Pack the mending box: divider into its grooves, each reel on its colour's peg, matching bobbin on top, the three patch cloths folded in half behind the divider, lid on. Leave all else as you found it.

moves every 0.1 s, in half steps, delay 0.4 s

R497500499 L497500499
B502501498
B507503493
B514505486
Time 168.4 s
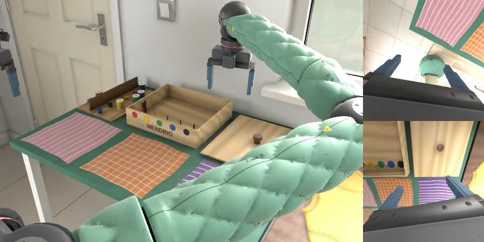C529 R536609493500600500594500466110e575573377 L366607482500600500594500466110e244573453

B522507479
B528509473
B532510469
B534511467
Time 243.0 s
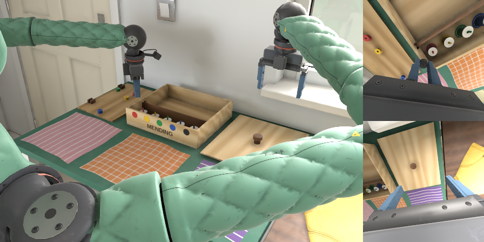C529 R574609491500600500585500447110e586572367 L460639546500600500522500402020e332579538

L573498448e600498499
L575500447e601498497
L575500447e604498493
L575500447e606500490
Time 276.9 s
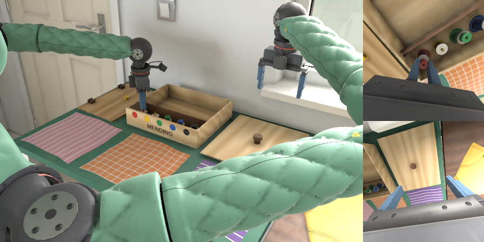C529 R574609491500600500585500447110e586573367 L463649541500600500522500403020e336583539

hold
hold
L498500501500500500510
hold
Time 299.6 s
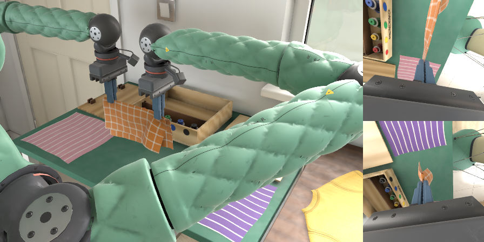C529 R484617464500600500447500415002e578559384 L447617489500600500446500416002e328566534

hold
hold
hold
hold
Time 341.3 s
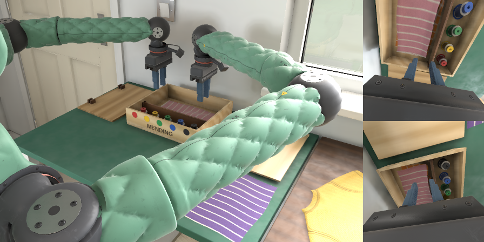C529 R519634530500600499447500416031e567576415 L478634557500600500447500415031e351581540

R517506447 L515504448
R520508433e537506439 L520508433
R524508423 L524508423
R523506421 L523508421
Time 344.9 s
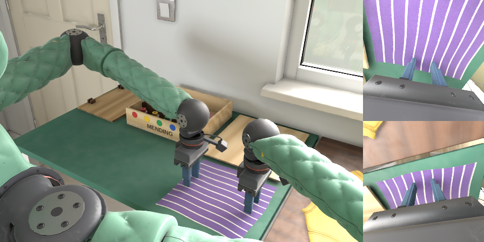C529 R548662424500600500446500416037e587595307 L508662450500600501447500415037e409587529

R498502501 L497502499
R498504501 L497504499
R498504501 L496506500
R497504499 L496506502
R497506499e498500494 L498506501
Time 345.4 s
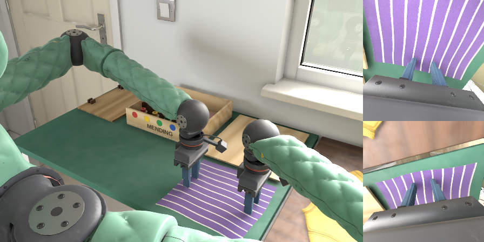C529 R548663424500600500446500416037e587596307 L508663450500600500447500415037e409587529

R497506499e498500494 L498506501
Re498502494 L497504499499500498497
R498502501500498500497
R498502501500498500496
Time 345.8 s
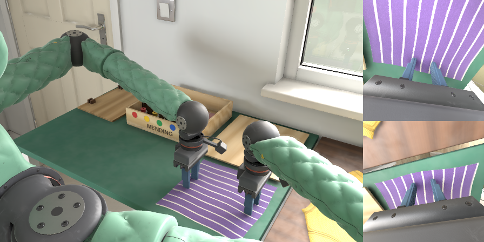C529 R548664424500600500446500416037e587596307 L507664450500600500447500415037e409588529

R498502501500500500509
hold
hold
R496502500500500500495 L498504501500500500495
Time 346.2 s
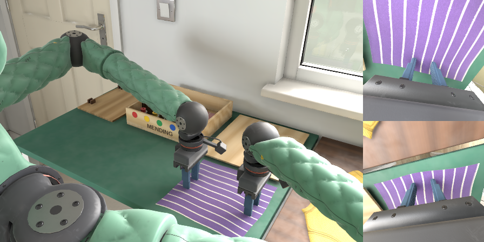C529 R548664424500600500447500416037e587595307 L507664450501600500447500415035e409588529

hold
hold
hold
hold
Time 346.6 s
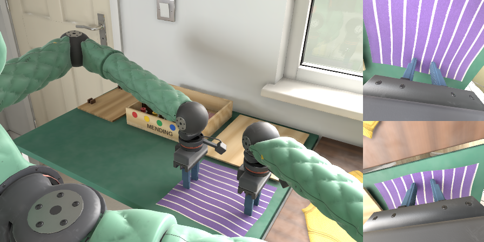C529 R548664424500600500446500416035e587595307 L507664450500600500447500415035e409589529

R498502501
R498502501500500500493 L498504501500500500493
hold
hold
hold
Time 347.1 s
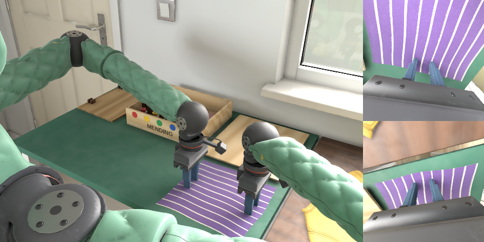C529 R548664424500600500446500416031e587595307 L507664450500600500447500415030e409589529

R497502499500500500493 L496504500500502500493
hold
L497504499500500500500
hold
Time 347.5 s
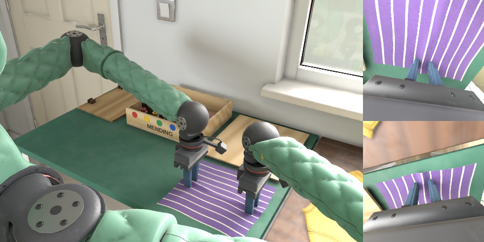C529 R548664424500600500446500416025e587595307 L508664450500600500447500415024e409588529

R496502500500500500493 L496504500500500500493
hold
hold
hold
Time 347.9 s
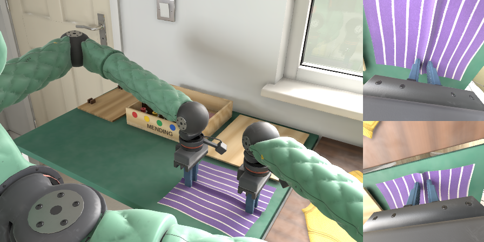C529 R548664424500600500446500416018e587595307 L508664450500600500447500416018e409588529

R497502499500500500496 L497504499500500500496
hold
hold
hold
R498502501500500500495 L496504500500500500495
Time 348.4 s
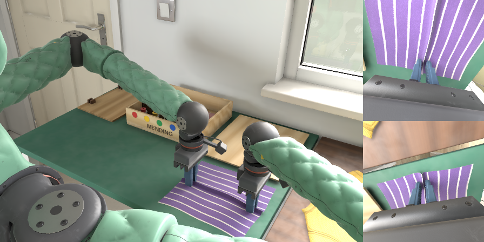C529 R548664424500600500446500416007e587595307 L507664450500600500446500416007e409588529

hold
hold
hold
hold
hold
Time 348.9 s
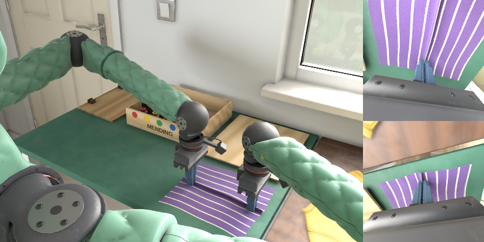C529 R548664424500600500446500416002e587595307 L507664450500600500447500416002e409588529

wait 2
R497498499 L497500499
R497494499 L497496499
R498484501 L496486500
R496476502 L496476500
R496466500 L496466500
R497460499 L497462499
R497456499 L497456499e517474489
R497454499e496490491 L498454501
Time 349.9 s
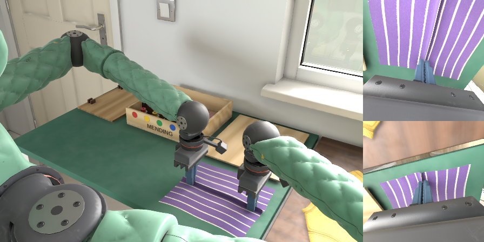C529 R548663424500600500446500416002e587595307 L507663450500600500446500416002e409588529

R497452499 L498452501
R498452501 L497454499
R498454501 L497452499
R497452499 L497452499
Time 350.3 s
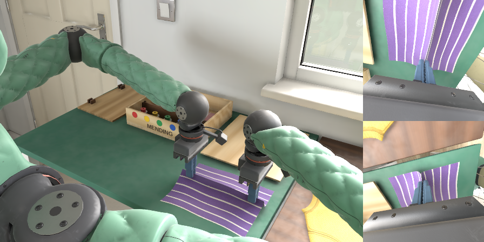C529 R548655424500600500446500416002e587594307 L507655450500600500446500416002e408583529

R497452499 L497452499
R496452500 L497454499
R496452502 L498454501
R497452503 L497452503e511476491
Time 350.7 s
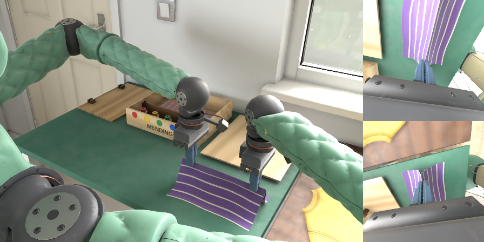C529 R548645424500600500446500416002e587591307 L507645450500600500446500416002e407578528

R496452506 L496452506e512472488
R496452510 L496452510
R496452517502500499500 L494454518
R495452524e501482517 L495452524502500499500
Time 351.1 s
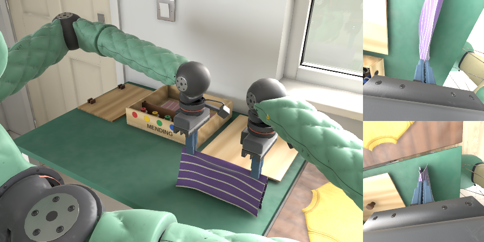C529 R548635424500600500446500416002e587589307 L507635450500600500446500416002e406573528

R493452531 L495452530
R492454534501500497500 L494454533502500499500
R493456535503500497500 L491456536502500499500
R492456538 L492458538504500498500
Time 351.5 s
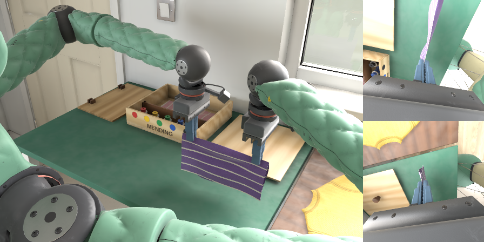C529 R547625427500600501446500416002e587585310 L507625453500600500446500416002e403568527

R492462542502500499500 L492462542
R492466549504500498500 L492466549504500498500e491486499
R490472554 L490472554e489490500
R489478557503500497500 L489480557503500497500e488496503
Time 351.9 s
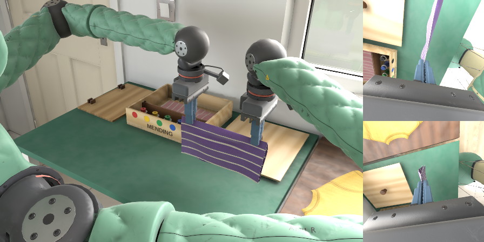C529 R547616433501600502446502416002e588580318 L506616459500600501446501416002e398564528

R490486563503500497500 L490488563503500497500
R488494566506500498500 L488494566506500498500
R488500566e500496546 L488498566
R488500566504500498500e497490549 L488498566504500498500
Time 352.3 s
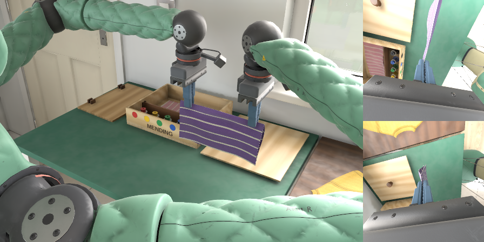C529 R546609443502600503446504416002e589575328 L505609469501600503446503416002e392560529

R488498564503500497500 L488500566503500497500
R488498564505500496500 L488500564505500496500
R488500566 L488500564e493506503
R488500566506500498500 L490500565504500498500e494504502
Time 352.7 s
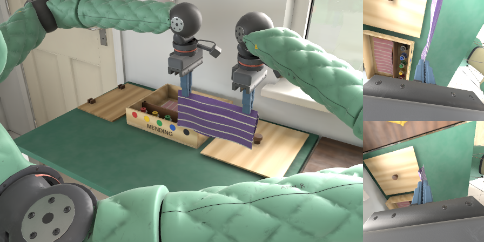C529 R544607457503600506446506416002e589571341 L504607483503600506446506416002e385561532

R490500565 L488500566506500498500
R490500563505500496500 L488502564
R488500566 L488500566504500498500
R488500566504500498500 L488500566503500497500
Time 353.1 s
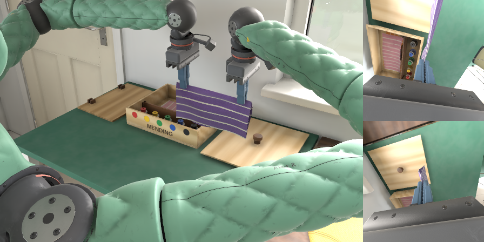C529 R542607471505600508447509416002e587568354 L502607497505600508447509416002e378563534

R488500564504500498500 L488498564505498496500
R488500564505500496500e489498546 L490500563e500502500
R488498564e487498547 L488500566504500498500
R490498565506500498500e487504547 L488500566506500498500
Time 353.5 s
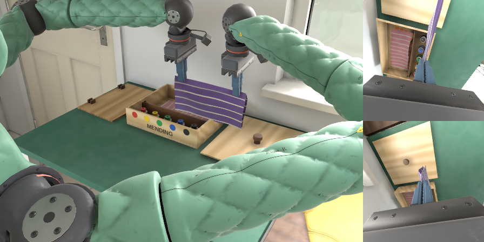C529 R541607485507599510447512416002e585567366 L500607511506599510447512416002e373565535

R488500566e485504547 L488500564
R488500566506500498500e483504548 L488500566504500498500
R488498566 L488500566503500497500
R488498564505500496500 L488500566505500496500
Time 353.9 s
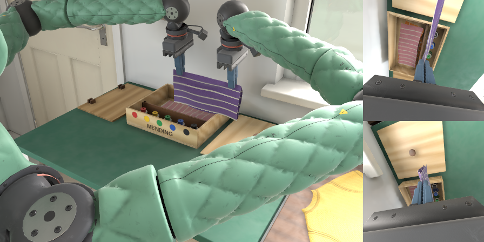C529 R539607499508599512447515417002e582565378 L499607525508599512447514416002e368566536

R488498564 L488498564
R488500566505500496500 L488500564504500498500
R488500566 L488500566504500498500
R490500563504500498500 L490500565506500498500e515504500
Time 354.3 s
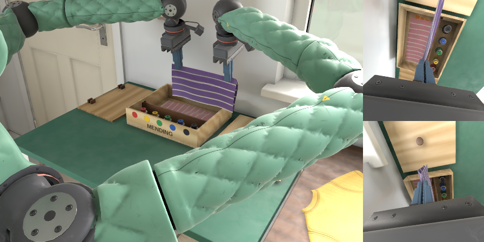C529 R537608513509598515447517417002e578564389 L497608539509599514447517417002e364567537

R488500564506498498500 L488500564e511504500
R488500566 L488500566505500496500e518506501
R489498561503500497500 L489502561
R489498557503500497500 L489500557504500498500
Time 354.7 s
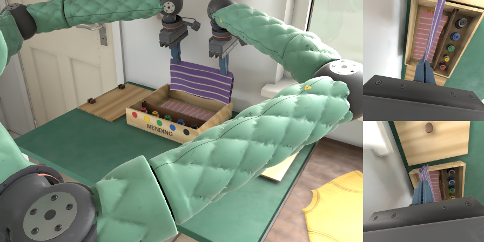C529 R536607527511598517447520417002e572564401 L495608553511598517448520417002e362569537

R489500550506500498500 L490498550504500498500
R492500542 L492498542504500498500
R494500533 L492498534
R493500525501500497500 L495500524502500499500
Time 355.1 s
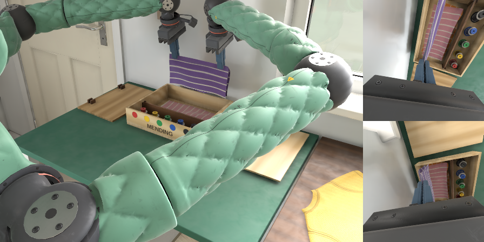C529 R534608540512597519448522418002e566564411 L494608566512597519448523418002e361570538

R494500518 L494500518
R496498512 L496500512502500499500
R496498506502500499500 L496498506
hold
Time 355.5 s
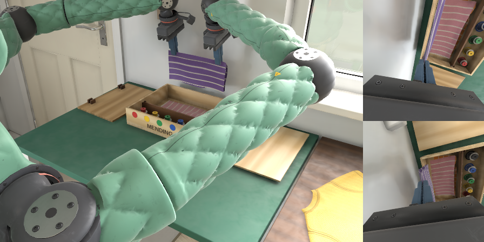C529 R533608550513597521448525418002e561565419 L493608576513597521448524418002e361571538

hold
hold
hold
hold
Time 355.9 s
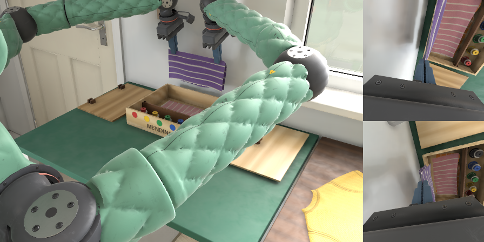C529 R532608553514597522449526418002e560565421 L492608579513597522448525418002e361572538

hold
hold
hold
hold
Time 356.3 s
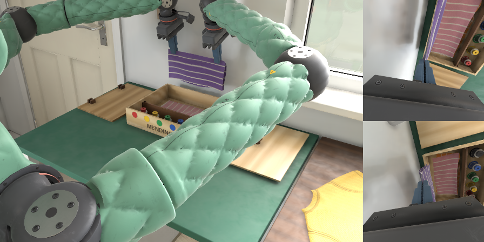C529 R532608553514597522449526418002e560565421 L492608579513597522448525418002e361572538

R497502499 L497504499
R497508499 L497508499
R497516499 L498516501499500498500e520508500
R498522501 L498522501e515510500
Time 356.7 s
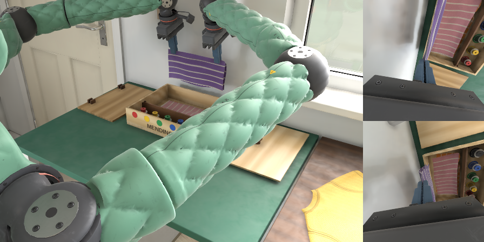C529 R532608553514597522449526418002e560565421 L492608579513597522448525418002e361572538

R498524501 L498526501
R498526501 L498528501
R500526500 L497528499
R500528500 L497528499
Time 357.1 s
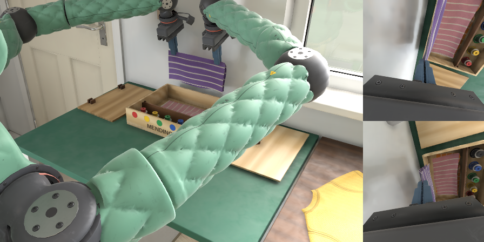C529 R533610553514597522449526418002e560566421 L492609579514597522448525418002e361572538

R498528501 L498528501
R498528501 L499528503
R499526503 L500528504
R502526504 L502526504
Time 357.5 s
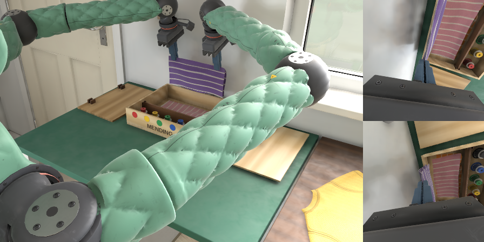C529 R533615553514597522449526418002e561568421 L493615579514597521448525418002e361575539

R502526506 L502526504502500499500
R500526504e499516507 L500524504e524510501
R499524503 L499526503e522510500
R499522503 L499524503
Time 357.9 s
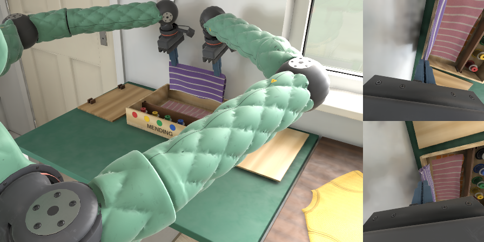C529 R533621553514597522449526418002e561571421 L493621580514597521448525418002e361578539

R498524501 L498524501
R497524499 L497524499
R497522497 L497524497
R496520495 L494522496
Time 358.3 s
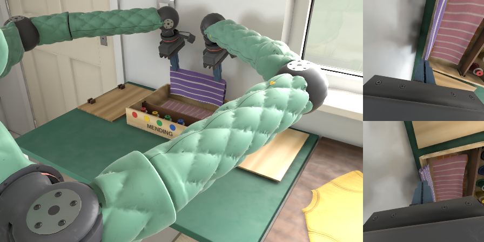C529 R534626554514597522449526418002e561573422 L494627581514597522448526418002e361580539

R492518490 L492518490
R488516488 L488516488497500499500
R487516484498500501500 L488516486
R489516483 L487516484498500501500
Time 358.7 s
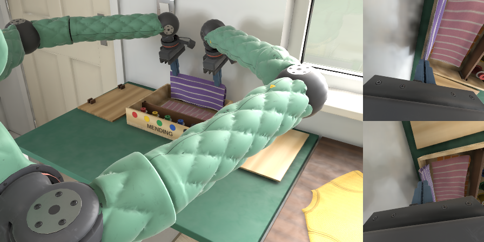C529 R534632554514597522449526418002e562576422 L494632580514597522448526418002e361582540

R489516483496500502500 L486516482499500503500
R487514484496500502500 L488516481496500502500
R486516482496500502500 L488518481496500502500e511506500
R486518482496500502500 L486518482494500502500
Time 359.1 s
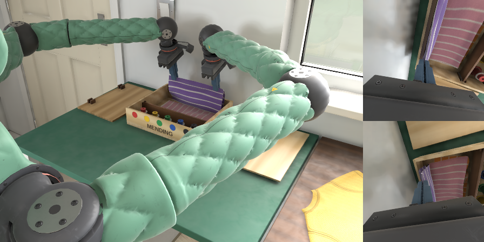C529 R532635552514597522449526418002e563577421 L492636578514597521448525418002e359584540

R485518480494500502500 L486516482494500502500
R485518480494500502500 L486520482495500504500
R485518480494500502500 L485520480495500504500
R487518479495500504500 L485518480494500502500
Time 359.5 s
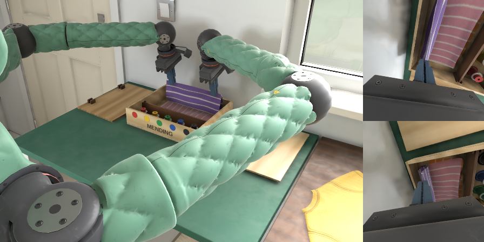C529 R530639549513597519448523418002e564579420 L490640575513597519448523418002e357585540

R485520480495500504500 L486518482494500502500
R487520479494500502500 L486518482494500502500
R487520479494500502500 L485520480495500504500
R486518482494500502500 L485520480495500504500
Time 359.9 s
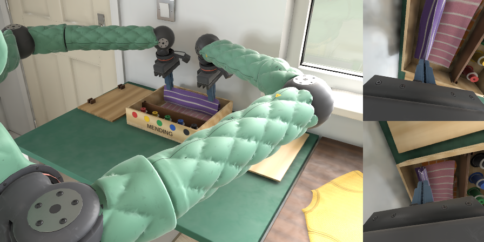C529 R528643545511598516448519417002e565580419 L488643571510598516448519417002e356587540

R486518482493500505500 L487518479495500504500
R485516480493500505500 L485518480493500503500
R485514480493500503500 L485516480493500503500e511506500
R485514480493500503500 L485514480493500503500
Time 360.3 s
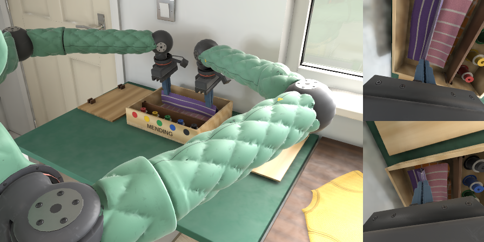C529 R525647541508599512447515416002e566583418 L485647567508599512447515416002e354589541

R485514480493500503500 L486512482493500505500
R487512479493500505500 L486514482493500505500
R486514482493500505500 L486514482493500505500
R487512484493500505500 L486512482493500503500
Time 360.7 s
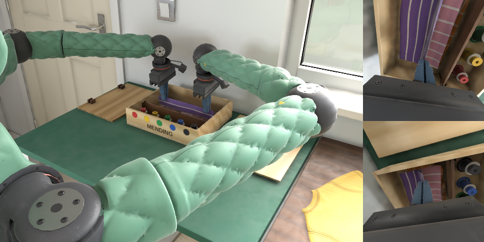C529 R523651537505600508447510416002e567585417 L483651563506600508447509416002e353591541

R488508486494500502500e502508499 L489508485494500502500
R492504490496500502500e502506499 L492506490496500502500
R495500493
hold
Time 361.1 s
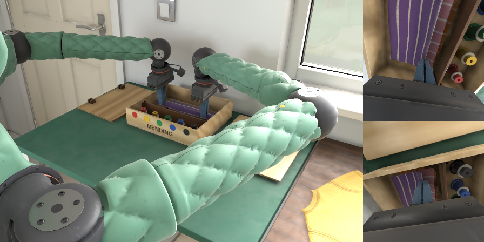C529 R520654533502600503447504415002e567587417 L480654559502600503447504415002e352592541

L497500499
hold
R498500501500500500514 L497500499500500500514
hold
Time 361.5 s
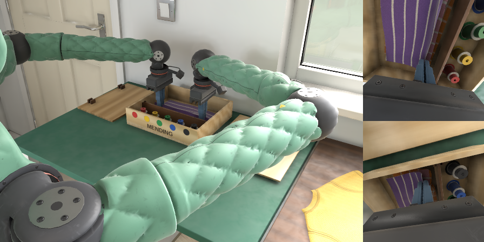C529 R519655531500600500447500415002e568587417 L479655557501600500447500415002e352592541

L497500499
hold
hold
hold
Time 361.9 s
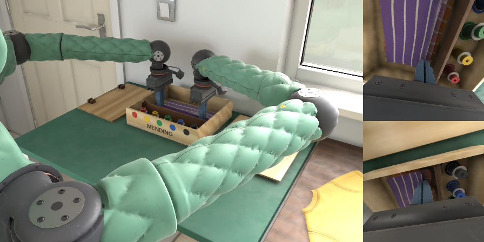C529 R519655531500600500447500415002e568587416 L479655557501600500447500415005e352592541

R497492499 L497492499
R497484499 L497484499
R497476499 L497476499
R497472499 L497474499
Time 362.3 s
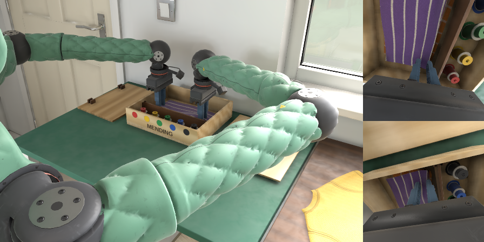C529 R519655531500600500447500415016e568587416 L479656557501600500447500415016e352592541

R497468499 L497470499
R497468499500500500505 L497468499500500500505
R497462499 L498460501
R497454499499500498512 L498454501500500500511
